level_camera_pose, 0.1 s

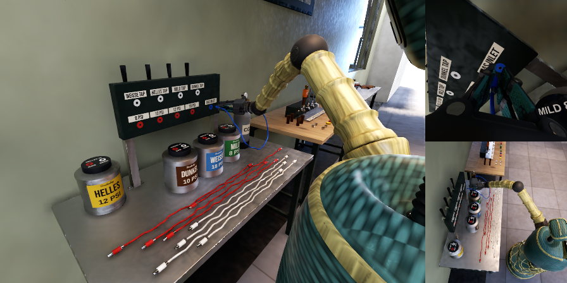R 56 297 1244, -89 7 44, 17 97 20, 14. Base. Camera 638, 0 39 92, 100 0 0
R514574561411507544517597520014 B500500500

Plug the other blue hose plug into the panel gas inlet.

R512575563411507544517597520000
